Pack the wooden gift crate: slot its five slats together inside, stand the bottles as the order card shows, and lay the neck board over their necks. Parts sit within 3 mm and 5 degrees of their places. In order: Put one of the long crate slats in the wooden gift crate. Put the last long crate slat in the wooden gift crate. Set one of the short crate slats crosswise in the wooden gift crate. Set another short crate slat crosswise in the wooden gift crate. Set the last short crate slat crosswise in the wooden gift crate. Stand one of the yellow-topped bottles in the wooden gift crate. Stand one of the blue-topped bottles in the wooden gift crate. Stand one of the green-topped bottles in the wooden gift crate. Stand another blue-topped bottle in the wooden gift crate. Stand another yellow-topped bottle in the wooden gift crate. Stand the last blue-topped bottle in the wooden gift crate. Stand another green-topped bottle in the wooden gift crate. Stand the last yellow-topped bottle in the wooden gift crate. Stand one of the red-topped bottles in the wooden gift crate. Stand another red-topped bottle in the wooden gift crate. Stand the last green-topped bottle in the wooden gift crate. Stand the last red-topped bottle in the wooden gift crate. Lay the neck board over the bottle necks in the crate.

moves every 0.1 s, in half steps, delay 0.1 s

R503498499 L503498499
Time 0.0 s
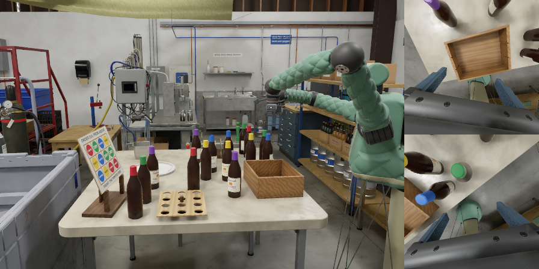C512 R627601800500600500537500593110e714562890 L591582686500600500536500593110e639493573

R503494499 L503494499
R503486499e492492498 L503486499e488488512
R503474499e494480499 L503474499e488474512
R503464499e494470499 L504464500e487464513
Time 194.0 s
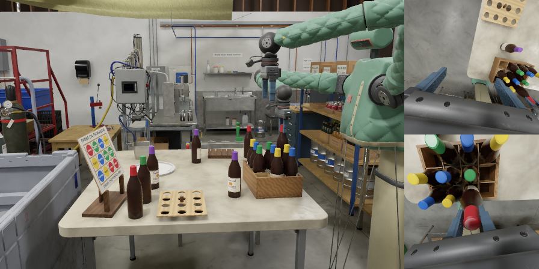C512 R612595708502600501475500597033e606521832 L567535592500600500495500600110e683455541

R501568503e493548492
R503572504e494550490
R503564504e494542490
R502540501e496528491
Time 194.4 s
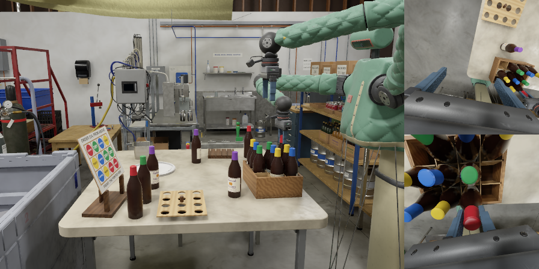C512 R612613708502600500474500597033e605530831 L567535592500600500495500600110e683455541

R504524502e496518494
R505514503e498514495 Le478500509
Re499510497
R503506504499500497500
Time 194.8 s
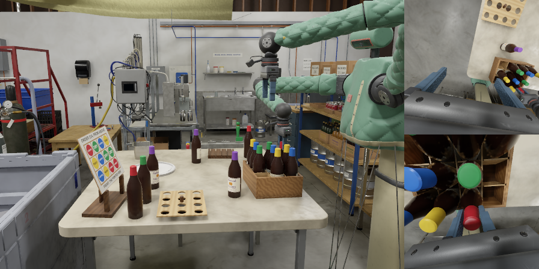C512 R612616708501600501474500597033e605532830 L568534592500600500495500600110e683455541

hold
hold
R501494503500500500500
hold
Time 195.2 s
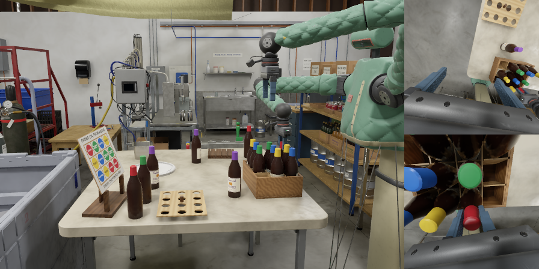C512 R612616708502600501474500597033e605532830 L567535592500600500495500600110e683455541

hold
hold
R504492502500500500500
hold
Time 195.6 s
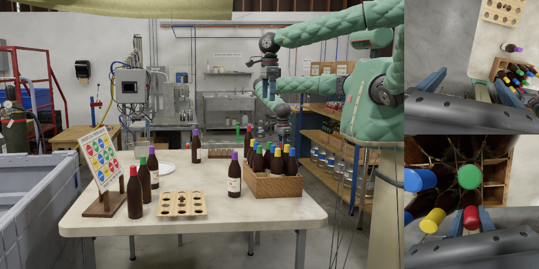C512 R612616708502600501474500597033e605532830 L568534592500600500495500600110e683455541

hold
hold
R504492502500500500515
R504496502
hold
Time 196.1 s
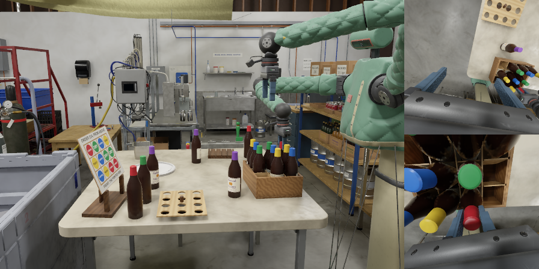C512 R612616708502600501474500597047e604532830 L568534592500600500495500600110e683455541

R503498504
hold
R503492504
R504480504
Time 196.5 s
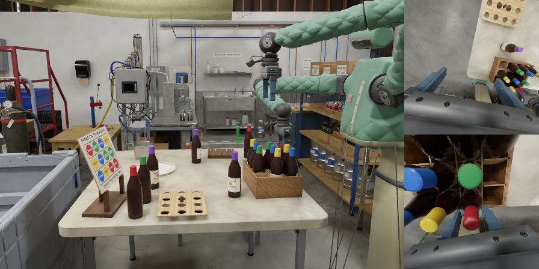C512 R612615708503600501474500597048e605532830 L568535592500600500495500600110e683455541

R504450504
R503416504500500500507
R501408512500502500500
R500424527e518458527
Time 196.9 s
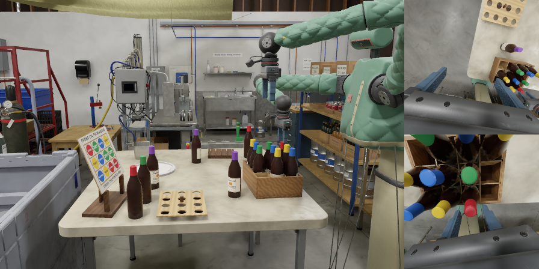C512 R612600709502600501475500597055e606524833 L567535592500600500495500600110e683455541

R493456555500506500500e533476550
R486480587499510502500e556494586
R481496611499512502500e573506601
R479498623500512500500e583508602
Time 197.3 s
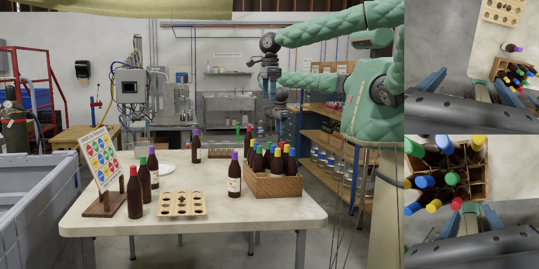C512 R608595729502600500482500598055e619521850 L568534592500600500495500600110e683455541

R481498624500512500500e588510593
R479498623500512500500e595508592
R477498623502514501500e594510580
R478498625502514501500e598512573
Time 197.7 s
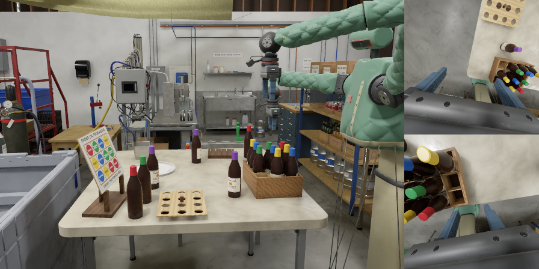C512 R603595757502600500492500600055e641522872 L568534592500600500495500600110e683455541

R479498623502512501500e598510569
R479500623502512501500e592514557
R476498624501514503500e591512550
R479500623499514502500e587512541
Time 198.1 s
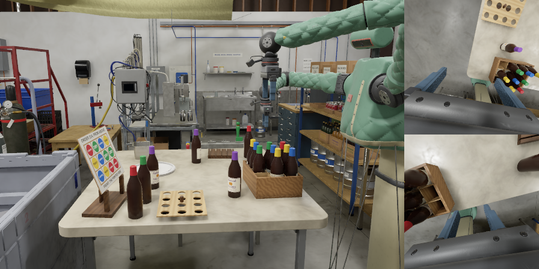C512 R597595784501600500502500600055e665525887 L568534592500600500495500600110e683455541

R478502625500514500500
R478506625502514501500
R477510623502514501500
R478512621502512501500
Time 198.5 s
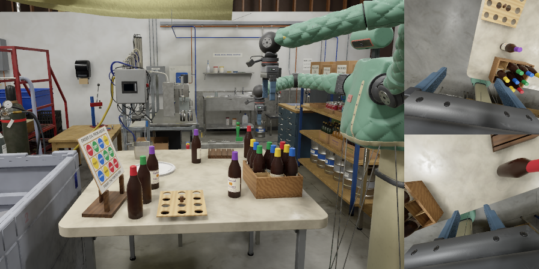C512 R593597808501600499511501599055e684528895 L568534592500600500495500600110e682455541

R478514621502512501500
R477514623501514503500
R479512619501514503500
R482510614502512501500
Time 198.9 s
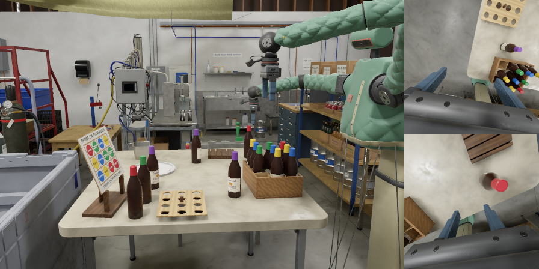C512 R587601835500600499521501598055e697530898 L568534592500600500495500600110e682455541

R485506589502510501500
R489502557502506501500
R495498529
hold
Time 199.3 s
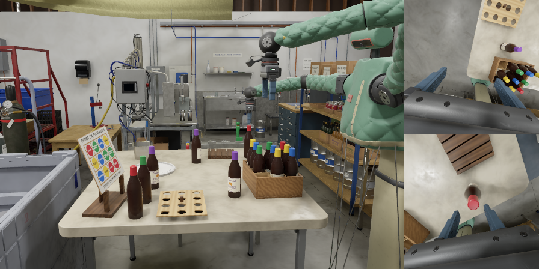C512 R584602850500600500526500597055e701531899 L568534592500600500495500600110e682455541

hold
hold
hold
hold
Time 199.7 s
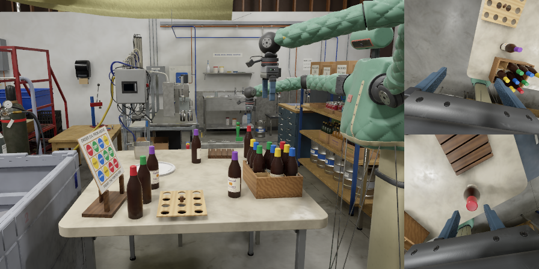C512 R584602850500600500526500597055e701531899 L568534592500600500495500600110e682455541

hold
R503496495500502500500
hold
hold
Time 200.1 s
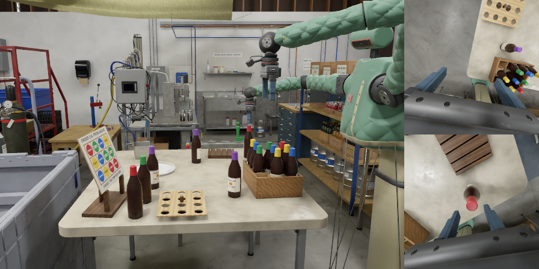C512 R584602850500600500527500596055e701531899 L568534592500600500495500600110e682455541

hold
R504520497
R503544499
R502556501
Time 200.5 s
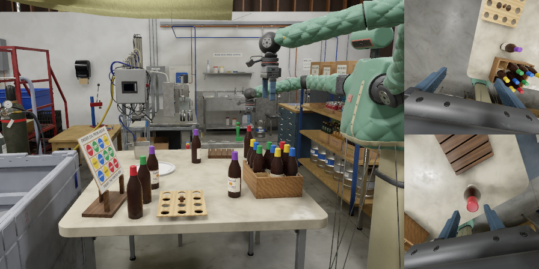C512 R584609850500600500527500596055e700531898 L568534592500600500495500600110e682455541

R502554501e473500496
R503546499
R501532498
R504516497
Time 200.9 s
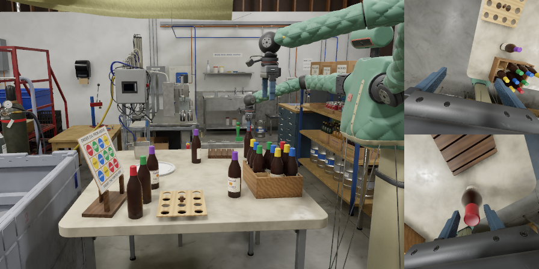C512 R584619850500600500527500596055e698532898 L567534592500600500495500600110e682454541

hold
hold
R504496497500500500460
R503496499500500500460
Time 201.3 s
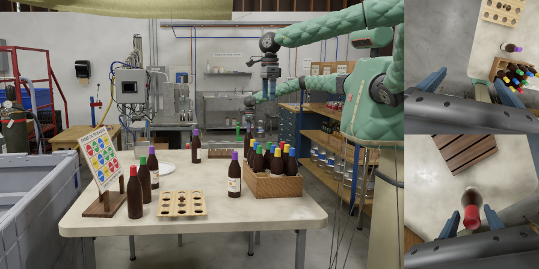C512 R584619850500600500527500596055e698532898 L568534592500600500495500600110e682454541

R501498498500500500460
R501498498500500500466
hold
hold
hold
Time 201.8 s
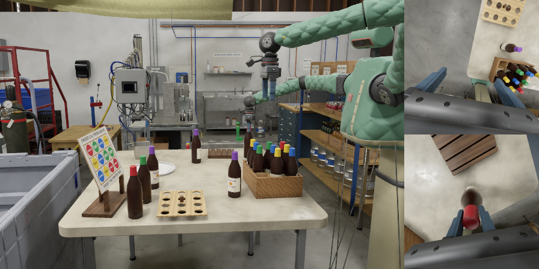C512 R584619850500600500527500596033e698532898 L568534592500600500495500600110e682454541

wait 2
R504480496
R504456493
R504418484499498502500
R508386470
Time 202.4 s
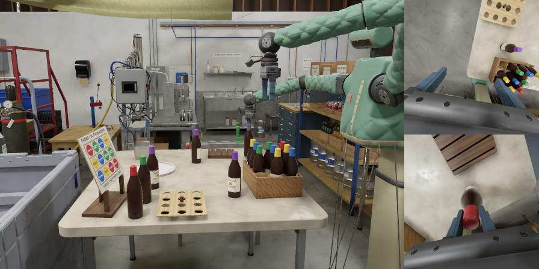C512 R584611849500600500526500597033e700531898 L567534593500600500495500600110e682454541

R515378452499496502500
R518382433500494500500
R519392418500494500500
R519404409500492500500e457482492 Le480498513
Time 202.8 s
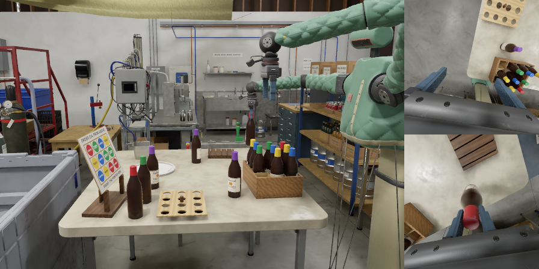C512 R588587836500600500523500597033e699529898 L568534592500600500495500600110e683454541

R520422396499492502500e448480488
R526440385500492500500e436476484
R529464378500490500500
R529482378500490500500
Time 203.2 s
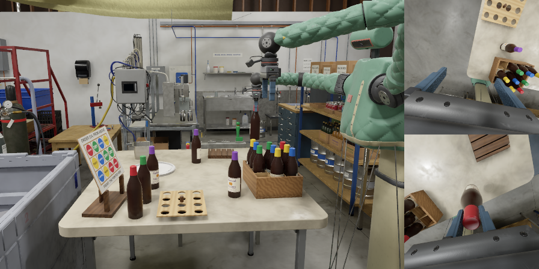C512 R593576813500600500516500599033e689525896 L567534592500600500495500600110e682455541

R531490375500490500500
R529492374500490500500e405476466
R528492376499490502500e401478460
R527492377499490502500e398478454
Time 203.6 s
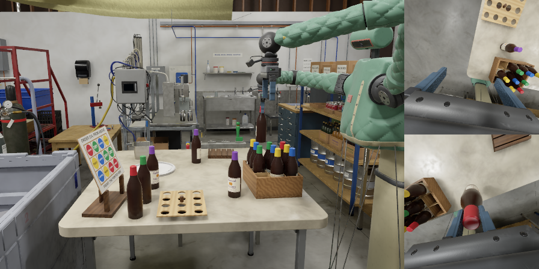C512 R599576782499600499508501600033e672521890 L567534592500600500495500600110e683455541

R527494377500490500500e391476446
R528492376502490501500e383478435
R530492376502490501500e384478429
R528494376500490500500e383476420
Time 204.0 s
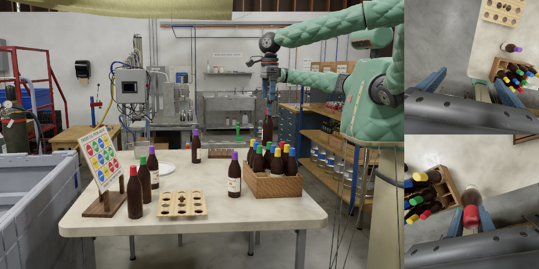C512 R604576759499600500501500600033e649516877 L567534592500600500495500600110e683455541

R529492378500490500500e387478413
R529492383500490500500e392482406
R524492402500492500500e412486416
R519492422499494502500e430490425
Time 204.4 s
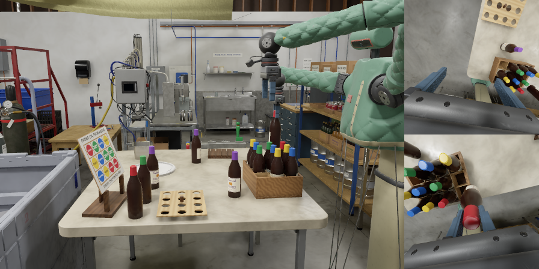C512 R610576735500600500494500600033e628511859 L567535592500600500495500600110e683455541

R514494449499496502500e452494447
R510496471e470498465
R505494489
hold
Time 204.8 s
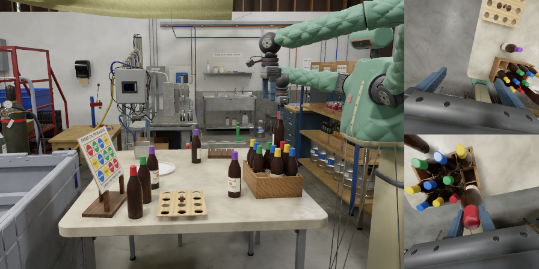C512 R611576726499600499492501600033e622510852 L568534592500600500495500600110e683455541

hold
hold
hold
hold
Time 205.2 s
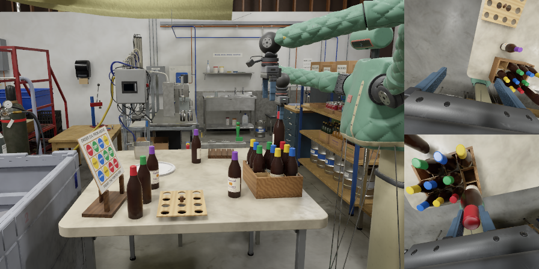C512 R611576726499600499492501600033e621510852 L568534592500600500495500600110e683455541

R503494504
hold
hold
hold
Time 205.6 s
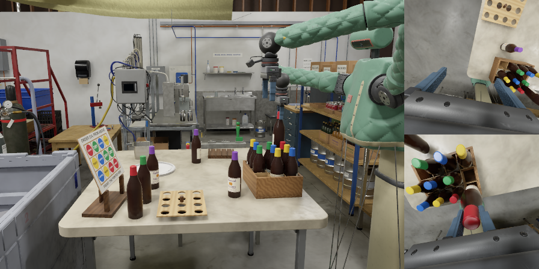C512 R611576726499600499492501600033e622510852 L568535592500600500495500600110e683455541

R502514505
R499538506
R499552506501500498500
R501550503e489532495
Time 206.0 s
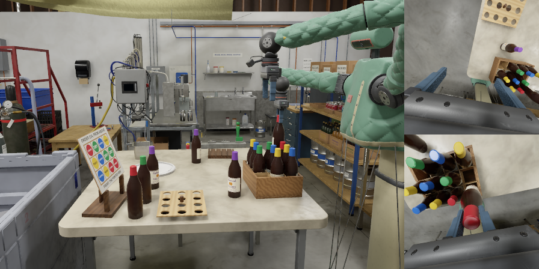C512 R611584727499600499492501600033e621515852 L568534592500600500495500600110e683455541

R504542502e491526496
R504534502e493522496
R504542502e491526491
R505558503e490536493 Le478504509
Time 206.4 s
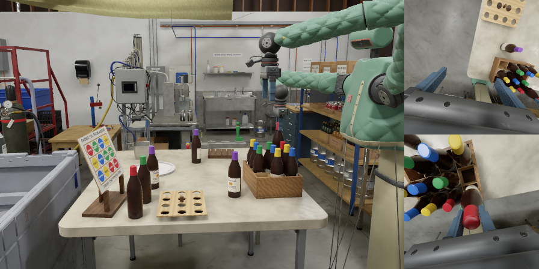C512 R611595727500600499492500600033e620521851 L568535592500600500495500600110e683455541

R503568504e490544493 Le478502509
R502574505e491542491
R503560504
R503544504
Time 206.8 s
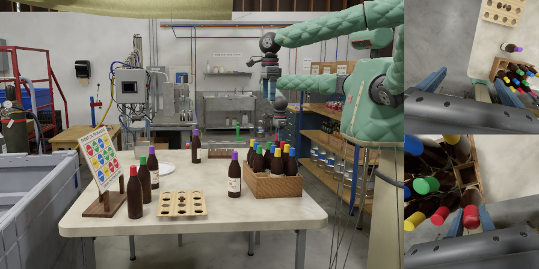C512 R611612727500600499492501600033e618529850 L567535592500600500495500600110e683455541

R502524501
R504514502
hold
hold
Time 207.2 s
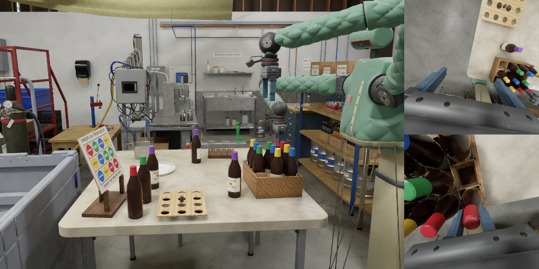C512 R611616727499600499492500600033e618532850 L568534592500600500495500600110e683455541

hold
R503500504
R501494503500500500500
hold
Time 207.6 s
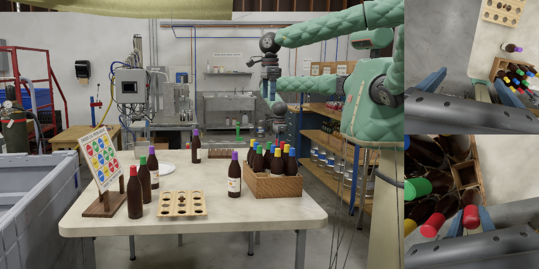C512 R610616727500600499492501600033e618532850 L567535592500600500495500600110e683455541

hold
hold
R504492502
hold
hold
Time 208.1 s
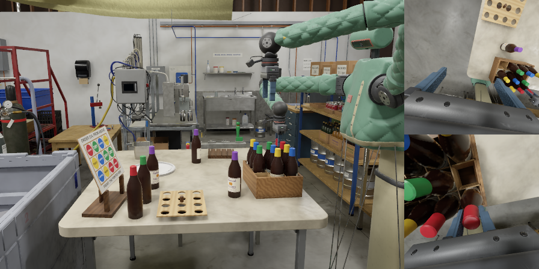C512 R611616727500600500492500600033e618532850 L568534592500600500495500600110e683455541

hold
R503492504500500500515
R503498504
hold
hold
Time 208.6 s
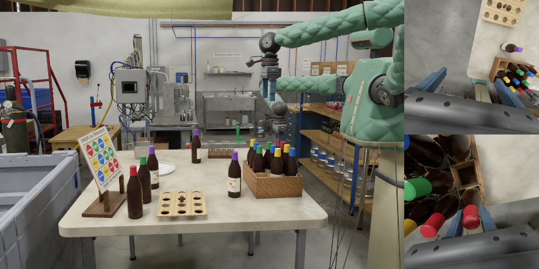C512 R611616727500600500492500600048e618532850 L568534592500600500495500600110e683455541

R502498501
R502488501
R504474502
R503444504
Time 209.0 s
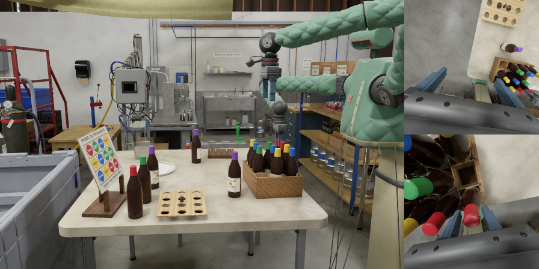C512 R611613727500600500492500600048e618531850 L567535592500600500495500600110e683455541

R503410504
R495408506e507450508
R479430512
R448462523
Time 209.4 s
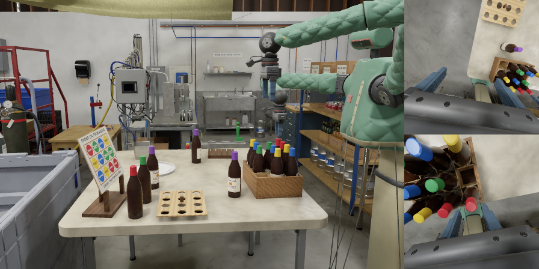C512 R608596728499600500492500600048e620521852 L568534592500600500495500600110e683455541

R415484536
R393494545e513502515
R385500548e504502504
R382500549e501504503
